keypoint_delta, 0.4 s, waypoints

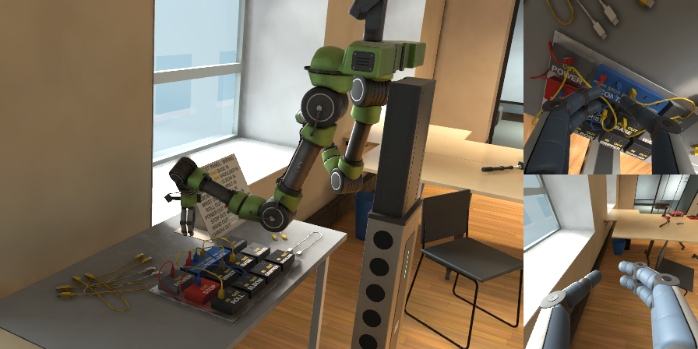R 263 500 2509, 30 34 89, 95 -8 -29, 24, tips 0 -21 145, 12 20 146, -12 20 146. L -198 769 1780, 6 99 -9, 12 8 99, 24, tips 0 21 145, 12 -20 147, -12 -20 146. Base. Camera 927, 2 29 96, 100 -7 0

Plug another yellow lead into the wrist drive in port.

R500500500 L497532529416491501394482517t500500500i500499500m500500500
